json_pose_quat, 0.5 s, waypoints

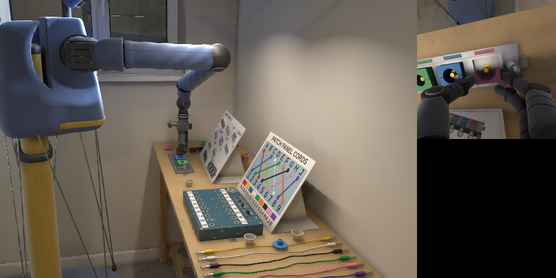R 617 -1 908, -5 -7 -100, 45 89 -9, 46, tips 0 -36 177, 15 37 179, -15 28 177. Base. Camera -225 -1920 1566, 45 85 -27, 89 -46 2
{"arm": {"position": [0.617, -0.001, 0.908], "rotation": [0.018, -0.234, -0.971, 0.042], "gripper": 0.046, "thumb": [0.000, -0.036, 0.177], "index": [0.015, 0.037, 0.179], "middle": [-0.015, 0.028, 0.177]}, "base": [0.000, 0.000, 0.000]}

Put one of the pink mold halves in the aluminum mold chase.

{"arm": {"position": [0.617, 0.000, 0.906], "rotation": [0.017, -0.229, -0.972, 0.043], "gripper": 0.052, "thumb": [0.000, -0.040, 0.177], "index": [0.015, 0.041, 0.178], "middle": [-0.015, 0.032, 0.177]}}
